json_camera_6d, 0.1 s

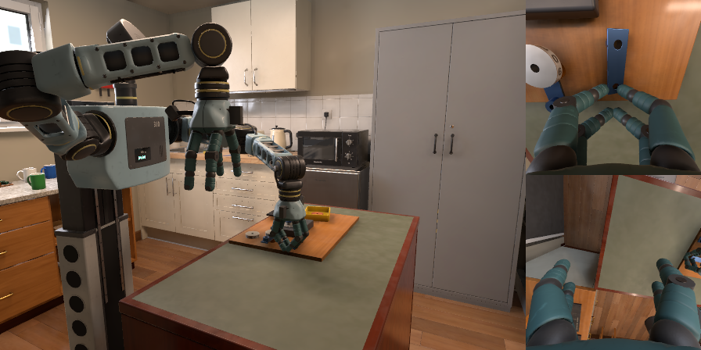R -86 1 622, 1 98 18, 27 -17 95, 112, tips 19 -66 131, 19 66 131, -19 66 131, -19 -66 131. L 74 197 967, 1 98 18, 86 9 -50, 10, tips 18 12 130, 19 -14 130, -19 -6 128, -19 6 129. Base. Camera 1253, -1 -98 -18
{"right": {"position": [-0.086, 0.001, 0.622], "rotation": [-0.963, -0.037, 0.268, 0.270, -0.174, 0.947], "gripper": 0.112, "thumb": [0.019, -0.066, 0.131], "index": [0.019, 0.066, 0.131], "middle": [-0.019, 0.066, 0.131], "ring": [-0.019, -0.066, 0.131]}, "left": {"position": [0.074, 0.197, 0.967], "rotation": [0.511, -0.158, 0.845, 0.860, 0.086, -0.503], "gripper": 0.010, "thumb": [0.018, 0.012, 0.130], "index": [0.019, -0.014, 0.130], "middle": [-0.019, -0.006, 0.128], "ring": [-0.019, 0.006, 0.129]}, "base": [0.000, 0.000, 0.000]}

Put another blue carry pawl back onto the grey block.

{"right": {"position": [-0.085, 0.001, 0.622], "rotation": [-0.963, -0.038, 0.268, 0.270, -0.174, 0.947], "gripper": 0.112, "thumb": [0.019, -0.066, 0.131], "index": [0.019, 0.066, 0.131], "middle": [-0.019, 0.066, 0.131], "ring": [-0.019, -0.066, 0.131]}, "left": {"position": [0.074, 0.199, 0.965], "rotation": [0.665, -0.133, 0.735, 0.747, 0.111, -0.656], "gripper": 0.000, "thumb": [0.018, 0.006, 0.127], "index": [0.019, -0.002, 0.126], "middle": [-0.019, -0.001, 0.126], "ring": [-0.019, 0.001, 0.126]}, "base": [0.000, 0.000, 0.000]}
